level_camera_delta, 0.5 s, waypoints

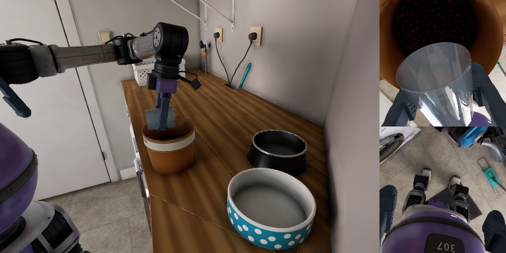R -322 122 280, 0 100 0, -51 0 -86, 100. L -98 248 533, -23 97 -6, 27 0 -96, 56. Camera 398, -3 46 89, 100 6 0

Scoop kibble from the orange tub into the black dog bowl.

R500500500 L500544501487500546494
